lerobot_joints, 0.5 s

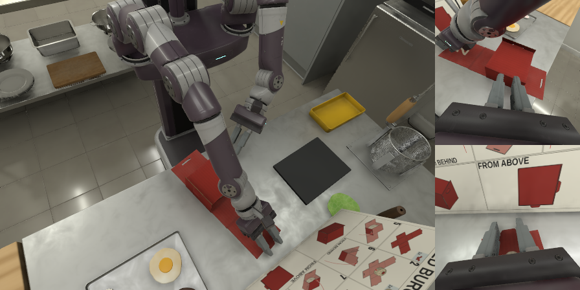R joints -7 70 17 50 139 11 34, 745 -78 18, 75 22 -62, 28 -96 0, 33. L joints -16 -1 83 67 -71 -36 -142, 472 -56 110, 42 -69 -59, -86 -52 0, 17. Torso joints 732. Base. Camera 744 -300 714, -43 29 -85, 47 88 6
{"right_j1.pos": -6.9, "right_j2.pos": 70.2, "right_j3.pos": 17.0, "right_j4.pos": 49.7, "right_j5.pos": 139.3, "right_j6.pos": 10.9, "right_j7.pos": 34.5, "right_grip.pos": 36, "left_j1.pos": -15.8, "left_j2.pos": -1.2, "left_j3.pos": 82.6, "left_j4.pos": 67.1, "left_j5.pos": -70.7, "left_j6.pos": -36.0, "left_j7.pos": -142.3, "left_grip.pos": 18, "t1.pos": 732.4, "forward.pos": 0.0, "left.pos": 0.0, "turn_left.pos": 0.0}

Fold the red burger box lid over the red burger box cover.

{"right_j1.pos": -7.0, "right_j2.pos": 69.8, "right_j3.pos": 16.8, "right_j4.pos": 50.1, "right_j5.pos": 138.9, "right_j6.pos": 10.1, "right_j7.pos": 34.6, "right_grip.pos": 34, "left_j1.pos": -15.8, "left_j2.pos": -1.4, "left_j3.pos": 82.7, "left_j4.pos": 67.2, "left_j5.pos": -70.6, "left_j6.pos": -36.0, "left_j7.pos": -142.3, "left_grip.pos": 18, "t1.pos": 732.4, "forward.pos": 0.0, "left.pos": 0.1, "turn_left.pos": 0.0}
